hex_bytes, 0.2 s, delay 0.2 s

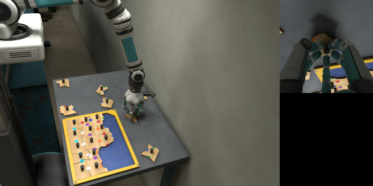R 37 872 947, -1 100 -1, -75 -1 -66, 26, tips 0 -21 146, 19 -6 147, 12 17 147, -12 17 147, -19 -7 146. Base. Camera 1751, 5 62 79, 100 -9 0

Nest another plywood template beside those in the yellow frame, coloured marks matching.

800800800800800800EF180081D8037E18128037E97D980381D7D9803826817802800800800
